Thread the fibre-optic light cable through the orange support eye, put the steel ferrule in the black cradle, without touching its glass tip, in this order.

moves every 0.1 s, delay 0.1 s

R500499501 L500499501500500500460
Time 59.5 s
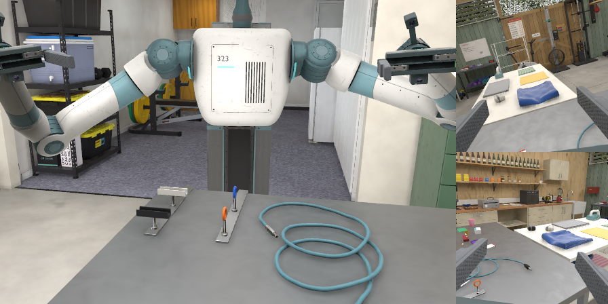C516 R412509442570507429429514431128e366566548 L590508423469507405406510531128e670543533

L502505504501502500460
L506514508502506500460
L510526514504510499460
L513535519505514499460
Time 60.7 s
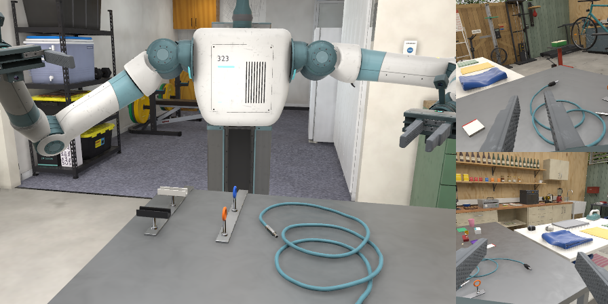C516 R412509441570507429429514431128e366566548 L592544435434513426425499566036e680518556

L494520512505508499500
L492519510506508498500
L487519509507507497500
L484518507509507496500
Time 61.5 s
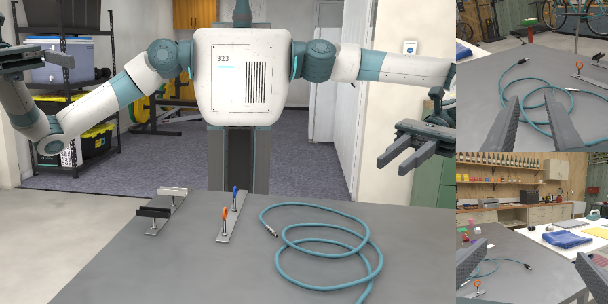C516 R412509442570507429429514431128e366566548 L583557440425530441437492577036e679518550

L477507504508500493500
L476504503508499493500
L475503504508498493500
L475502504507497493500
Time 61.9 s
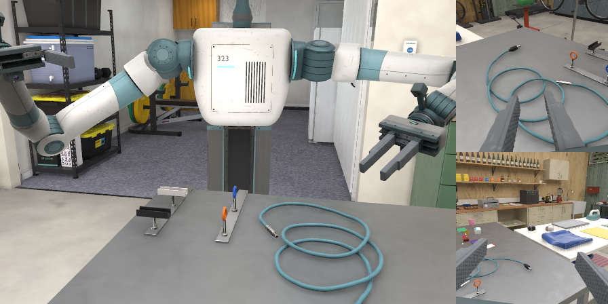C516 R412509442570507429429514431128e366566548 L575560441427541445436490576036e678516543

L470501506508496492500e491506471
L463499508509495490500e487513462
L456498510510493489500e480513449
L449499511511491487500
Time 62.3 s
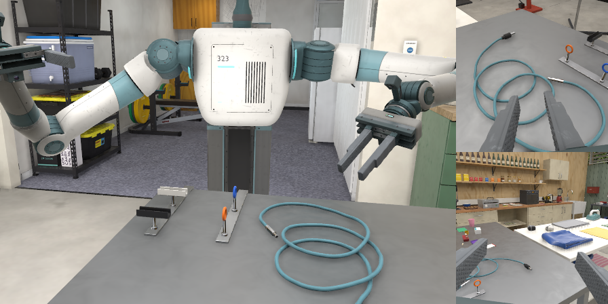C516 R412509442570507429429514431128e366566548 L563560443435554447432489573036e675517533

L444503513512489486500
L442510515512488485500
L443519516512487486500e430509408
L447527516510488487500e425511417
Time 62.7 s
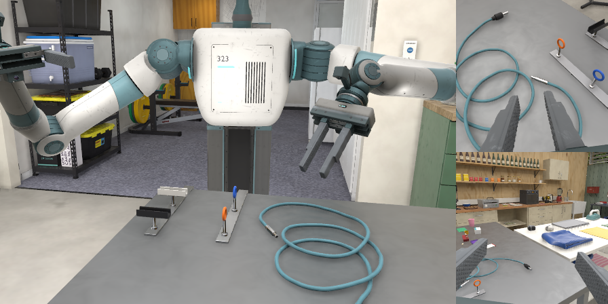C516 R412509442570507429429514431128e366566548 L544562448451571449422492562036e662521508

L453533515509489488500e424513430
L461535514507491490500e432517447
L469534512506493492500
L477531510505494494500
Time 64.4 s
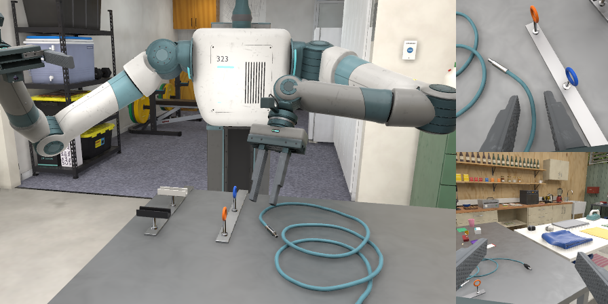C516 R412509442570507429429514431128e366566548 L522582455475585453412500547036e623532475

L501512500
L501510500
L501507501
L501504501
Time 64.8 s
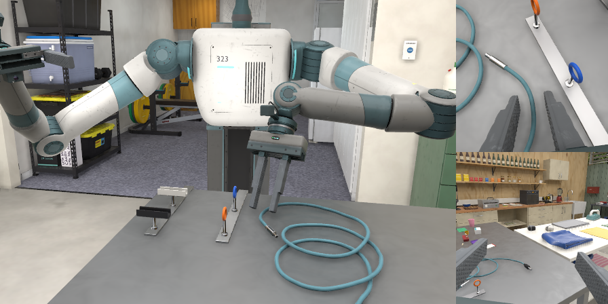C516 R412510442570507429429514431128e366566548 L522587454475585454412500547036e623535476

hold
hold
L501500501500500500464
hold
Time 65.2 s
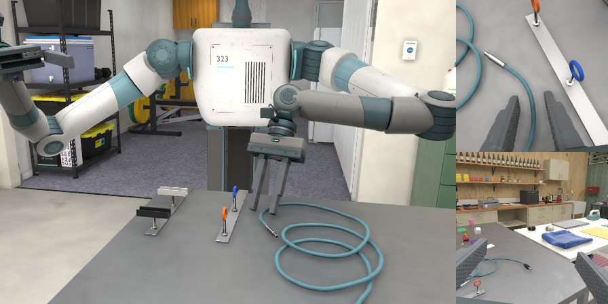C516 R412509442570507429429514431128e366566548 L522588455475585453412500547036e623536476

hold
hold
hold
hold
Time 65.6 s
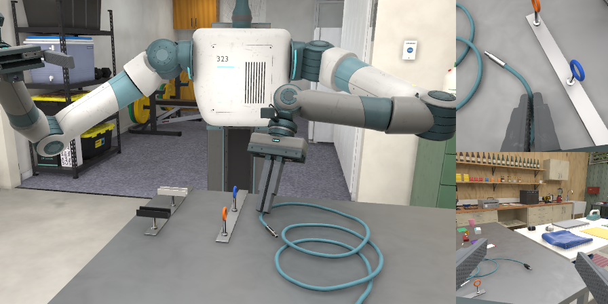C516 R412510442570507429429514431128e366566548 L522588455475585453411500547006e623536477

L500492501498501501500
L501485502497503502500e508492502
L506481502495508503500e521488509
L512483502494514504500e536487519
L517487502494518505500e546486528
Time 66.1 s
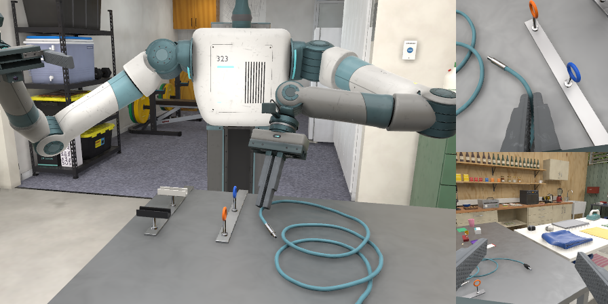C516 R411510442570507429429514431128e366566548 L522584455472583452413500550006e625533477

L518487501495521505500e551484533
L518486499497522503500
L517485497498523502500
L516486495499523501500
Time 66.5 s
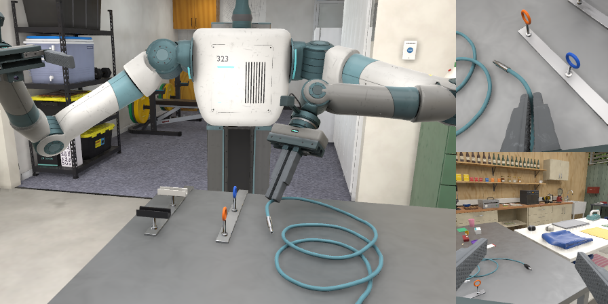C516 R412509442570507429429514431128e366566548 L528580455458579455427500568006e641528487

L515486493499523501500
L514488492499523500500
L513489490498523500500
L511491489497523499500
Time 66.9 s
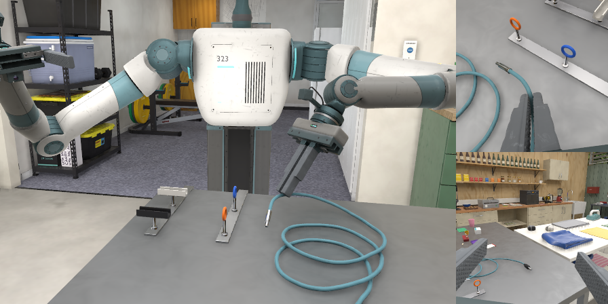C516 R412509442570507429429514431128e366566548 L533576452447578468448500586006e652520495

L510492488496523499500e504485503
L509494487496522499500
L508495487496522499500
L506497486495522499500
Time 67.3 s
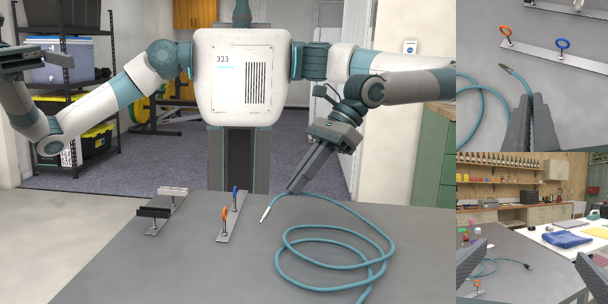C516 R412510442570507429429514431128e366566548 L537573448440578480473504596006e654515497

L504497485495523500500
L503499484495523500500
L502499483495523500500
L500500482495523501500
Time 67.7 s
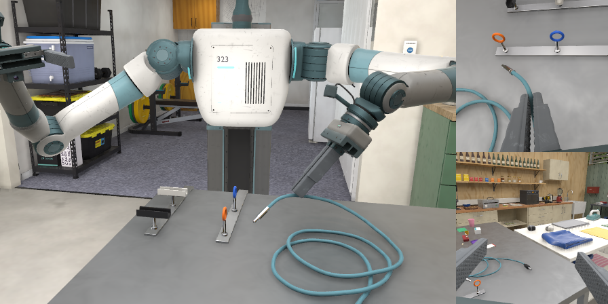C516 R412509442570507429429514431128e366566548 L538572443437577493499509600006e652516494

L499500481495522501500
L497502480496522501500
L495502480497523501500
L493502479497523501500
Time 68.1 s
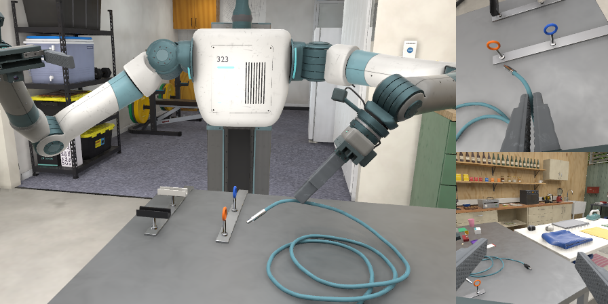C516 R412509442570507429429514431128e366566548 L538573436436577506526514596006e645519488

L492502479498522501500
L492502482498518500500
L492502487499514500500
L495501493
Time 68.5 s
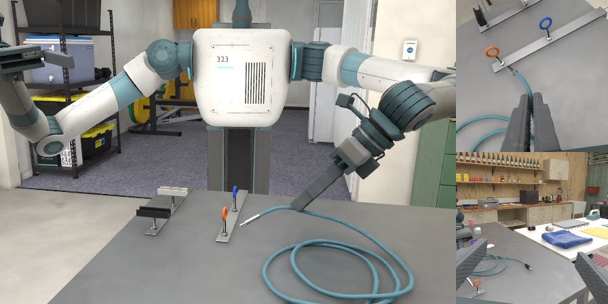C516 R412510442570507429429514431128e366566548 L535574428439576521549516585006e632522479

Le489498493
hold
hold
hold
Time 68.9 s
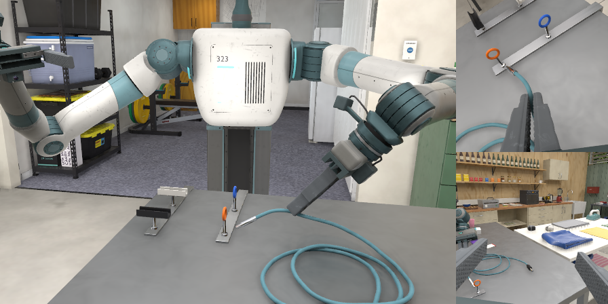C516 R412509442570507429429514431128e366566548 L534574426440577524555517582006e628521476

hold
L500495499502502503500
L499490497503503505500
L498485495504503507500
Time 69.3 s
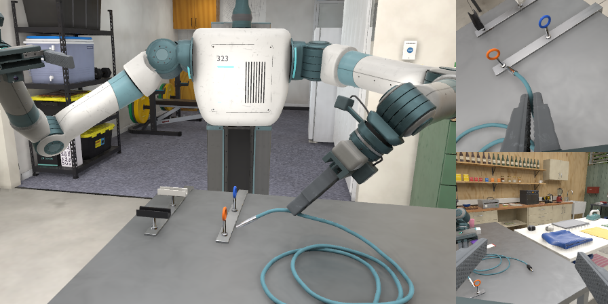C516 R412509442570507429429514431128e366566548 L534573426440575526555517582006e628521476

L498483495504503506500
L497484496504502506500
L497487497503502506500
hold
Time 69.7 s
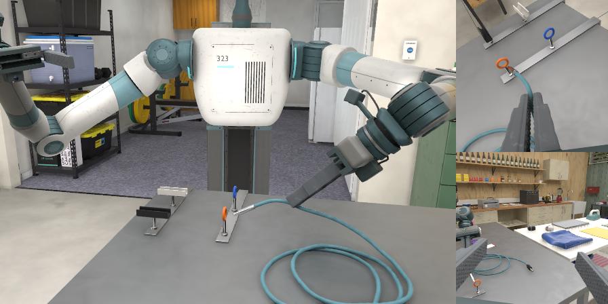C516 R412510442570507429429514431128e366566548 L533568424435570531557516581006e624522474

L500496499501501503500
hold
hold
hold
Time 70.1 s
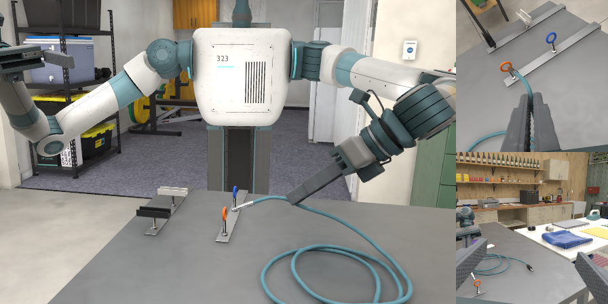C516 R412509442570507429429514431128e366566548 L532567423433567533557517580006e623523474

hold
L498500501
L494502500
L492503500
L491504500
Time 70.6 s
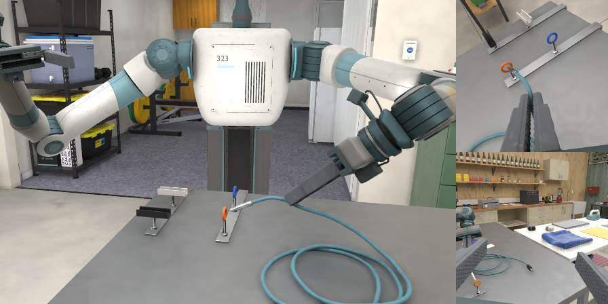C516 R412509442570507429429514431128e366566548 L531568423433567533557517580006e622523473

L490504500
L487506501500500500500
L484507502
L481509502
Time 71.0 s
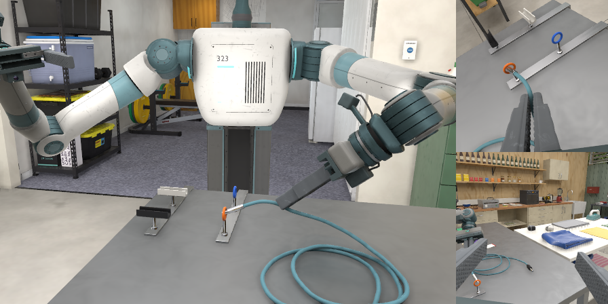C516 R412509442570507429429514431128e366566548 L527570423434567533557517581006e619524472

L480509502
L479509502500499500500
L479508504499496500500
L479508506499493500500
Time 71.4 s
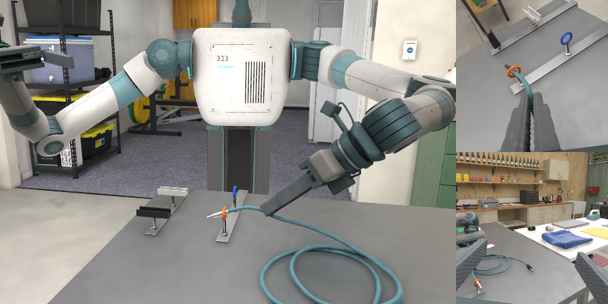C516 R412510442570507429429514431128e366566548 L519573423434567533556516581006e615526471

L480509507499489501500e508505504
L480509507500487501500
L479508506500486501500
L478505506500487501500
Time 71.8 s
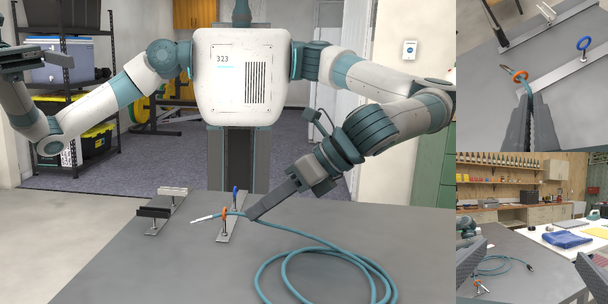C516 R412509442570507429429514431128e366566548 L512577425430567524546517587006e617528472

L480503505500490501500
L483501504500494501500
L489500503500497500500
hold
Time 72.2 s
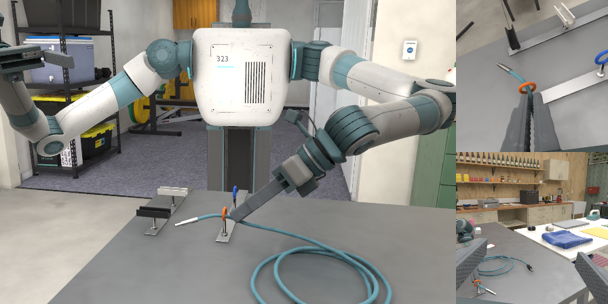C516 R412509442570507429429514431128e366566548 L505578427427567516536517592006e619528472

hold
hold
hold
L501499501500500500534
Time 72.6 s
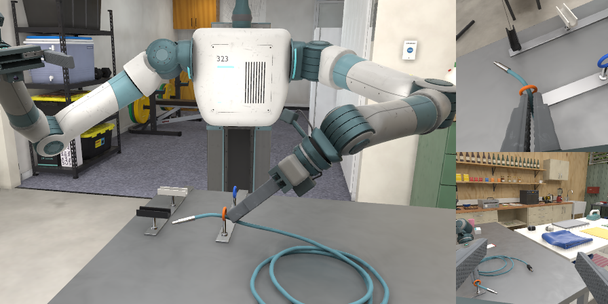C516 R412509442570507429429514431128e366566548 L504578427428567515535517592006e618528472

hold
hold
hold
hold
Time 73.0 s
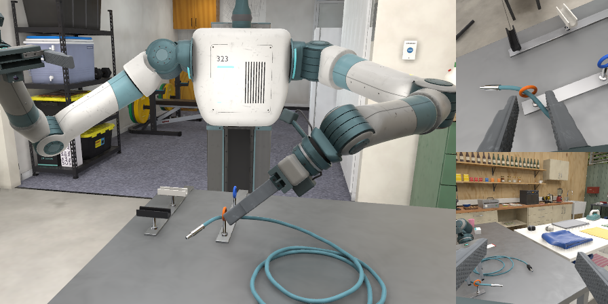C516 R412509442570507429429514431128e366566548 L504578427428567515535517592040e618528472

hold
L500493500500499500500
L499488500501496499500
L498484499502491498500
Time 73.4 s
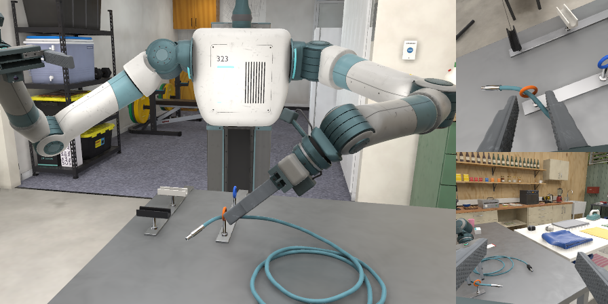C516 R412510442570507429429514431128e366566548 L504577427428567515534516592040e618528472

L497486498503486496500
L495488497503482495500
L493489497504480495500
L491490497504479495500
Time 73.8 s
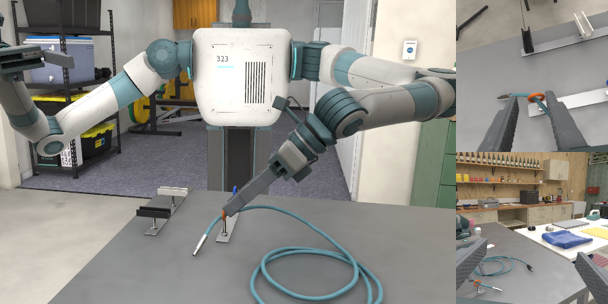C516 R412509442570507429429514431128e366566548 L503573426429571505519512597040e620522472

L491491496504479495500
L490492496504479494500e489466493
L490493496505479494500e484466492
L490494497505478494500e481466492
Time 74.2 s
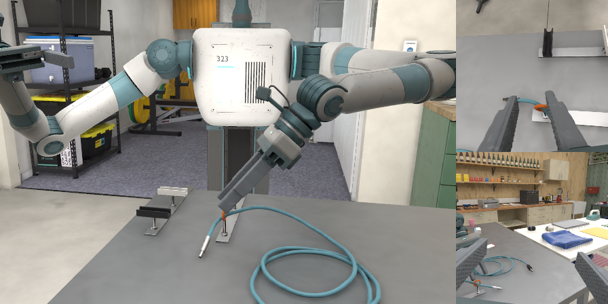C516 R412509442570507429429514431128e366566548 L499570424436576490491506599040e617509470

L490496497505478494500e478469492
L490497497504478494500
L489498497504478494500
L490499497504478494500
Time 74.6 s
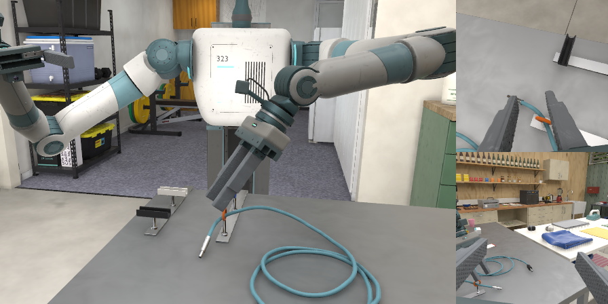C516 R412509442570507429429514431128e366566548 L495569423444580480469502595040e612500468

L490501498505479494500
L492503499504481495500
L495504499503484495500
L498503500502489497500
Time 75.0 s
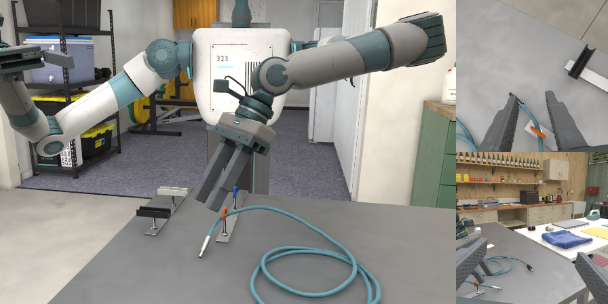C516 R411510442570507429429514431128e366566548 L492570422455585472447500585040e602494466

hold
hold
hold
hold
L502502500501496499500
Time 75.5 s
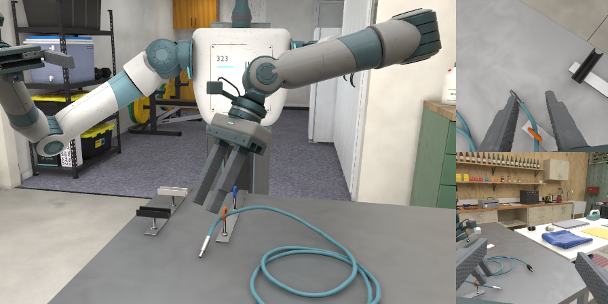C516 R412509442570507429429514431128e366566548 L491571421459586471441500581040e598492465

L504505500502491498500
L506508499503486497500e484496497
L508510499504483496500
L508511498505481495500
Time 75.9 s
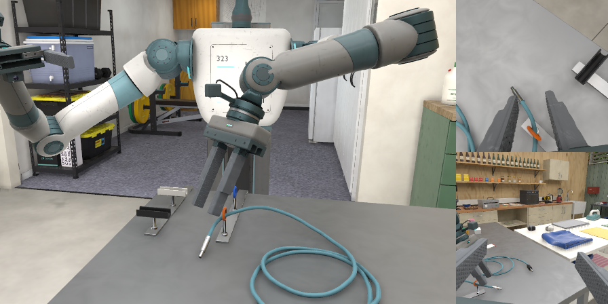C516 R412509442570507429429514431128e366566548 L492573421463588469435499576040e596492465

L508512499505480495500
L506511500505481496500
L505509501504484496500
L504509501503489497500
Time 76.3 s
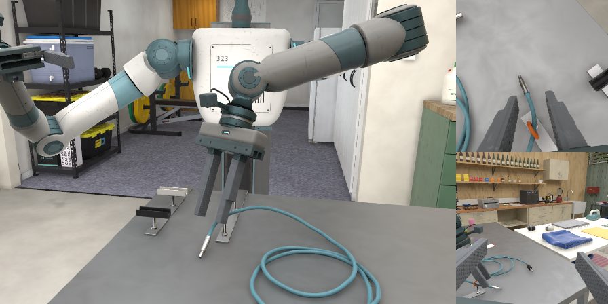C516 R412510442570507429429514431128e366566548 L494577420476591468419499559040e590491464

L503509501501494498500
L502507501
hold
hold
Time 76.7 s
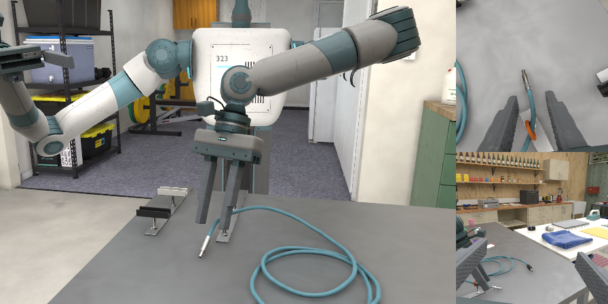C516 R412510442570507429429514431128e366566548 L495580420481593468414500551040e586492463

hold
L501499501500500500460
hold
hold
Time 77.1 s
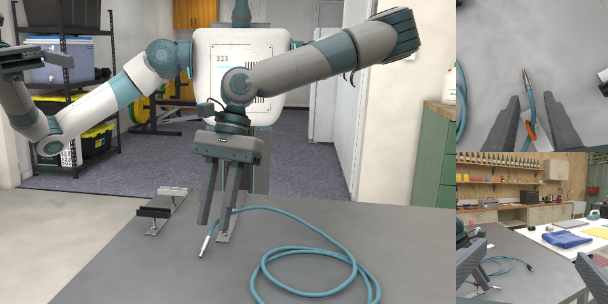C516 R412509442570507429429514431128e366566548 L495580420482593468414500551019e586492463

hold
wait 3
L499497500499505502500
L496496500498510503500
L493494500497516505500
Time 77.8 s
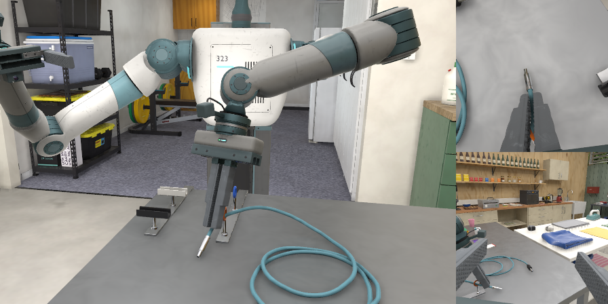C516 R412510442570507429429514431128e366566548 L495580420481593468414500552006e587492463

L490493501496519505500
L489491503496521506500e515505502
L489491504496522506500
L490492505496522506500
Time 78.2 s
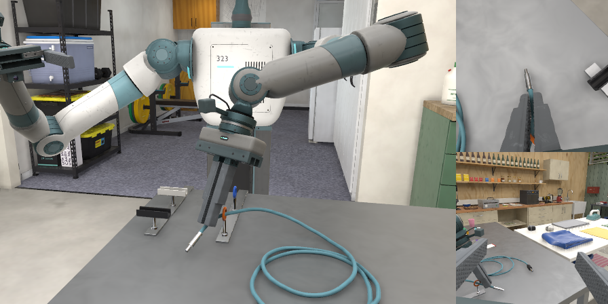C516 R412509442570507429429514431128e366566548 L492578420469590469427498568006e591494463

L490492506496522506500
L491493507496521506500
L491492508496522507500
L491493509496522507500
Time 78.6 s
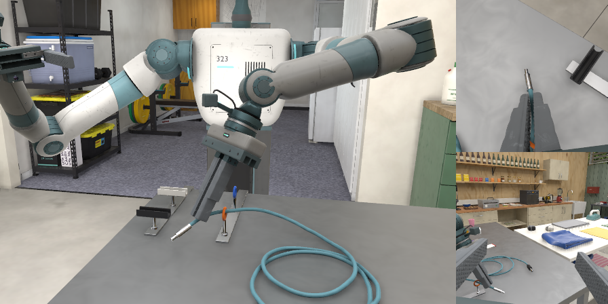C516 R412509442570507429429514431128e366566548 L488576422456586475447498585006e596497464

L491493509496522507500
L491494509496522506500
L491494510496522506500
L491495510496522506500
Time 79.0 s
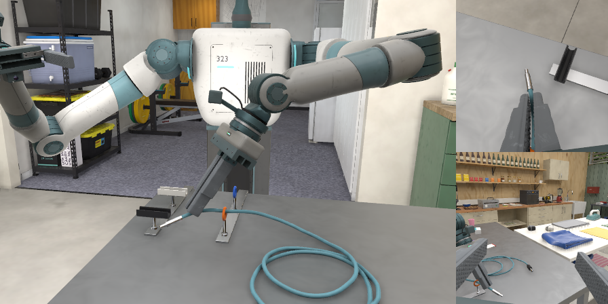C516 R412509442570507429429514431128e366566548 L485574424444581484471499596006e601503464

L491495511496522506500
L491495510496522506500
L491495510496522506500
L491496510496522506500
